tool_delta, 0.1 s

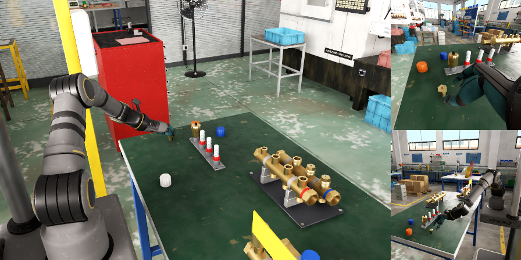R -131 575 1090, 21 76 61, 94 0 -33, 22, tips 12 15 105, 13 63 105, 5 36 62. Base. Camera 620, -2 46 89, 100 4 0

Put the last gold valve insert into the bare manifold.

R506503522509501489501t500500500i500500500m500500500 B500500500
